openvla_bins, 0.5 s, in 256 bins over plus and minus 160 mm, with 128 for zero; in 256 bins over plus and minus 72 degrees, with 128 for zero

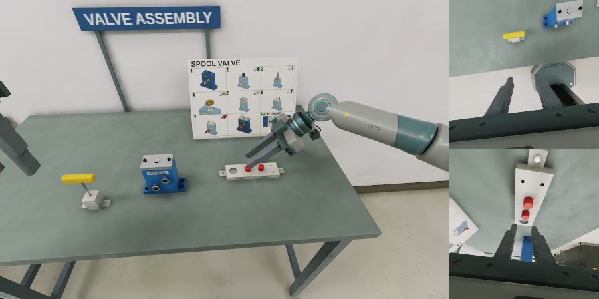R 83 31 679, -71 55 45, 7 68 -72, 33. L -356 28 350, 0 73 69, 100 -5 6, 48. Camera 558, 0 -73 -69

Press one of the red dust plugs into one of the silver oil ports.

128 144 143 128 128 128 66 128 128 128 128 128 128 96
